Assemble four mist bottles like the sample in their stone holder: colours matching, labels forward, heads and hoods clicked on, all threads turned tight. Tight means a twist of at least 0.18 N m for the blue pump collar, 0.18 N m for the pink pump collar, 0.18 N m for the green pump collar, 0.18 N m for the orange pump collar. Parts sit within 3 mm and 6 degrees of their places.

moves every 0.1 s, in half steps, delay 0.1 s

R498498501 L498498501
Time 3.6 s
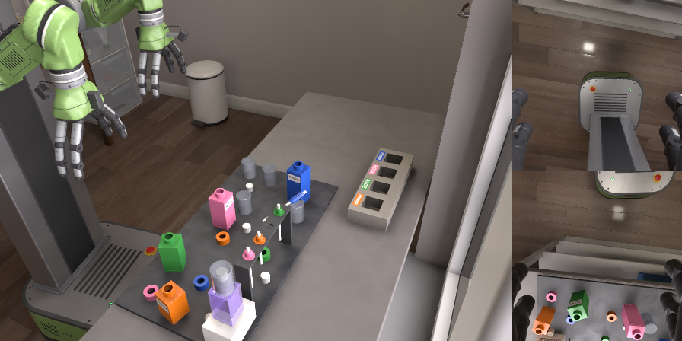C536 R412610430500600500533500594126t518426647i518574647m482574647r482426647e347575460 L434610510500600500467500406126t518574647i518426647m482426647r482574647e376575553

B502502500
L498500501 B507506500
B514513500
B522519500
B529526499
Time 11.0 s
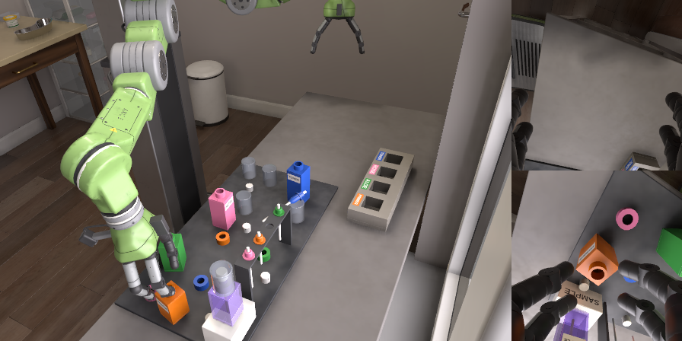C536 R450643373518598501496500600041t518471647i518529647m482529647r482471647e439576450 L557621574497599483598500483126t518574647i518426647m482426647r482574647e486582594

R505546504500500500500
R504542503t500506500i500494500m500494500r500506500
R502534504t500511500i500489500m500489500r500511500
R501520502t500512500i500488500m500488500r500512500
R499508503t500512500i500488500m500488500r500512500
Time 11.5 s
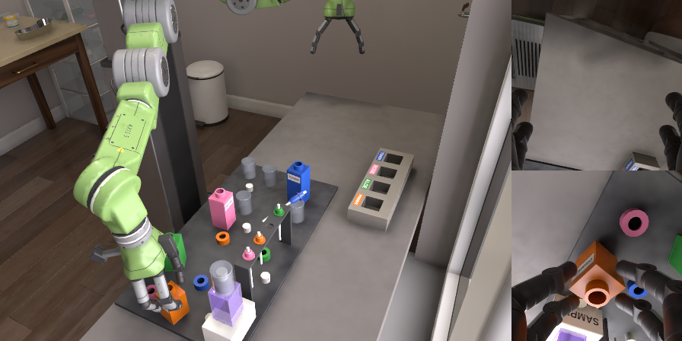C536 R451653373518598501496499600031t518476647i518524647m482524647r482476647e440579449 L557621574497599483598500483126t518574647i518426647m482426647r482574647e486582594

Rt500504499i500494498m500493498r500506498
Rt500509495i500485493m500484493r500515493
Rt500515492i500476488m500476488r500523488
Ri500478489
Ri500479490m500479490
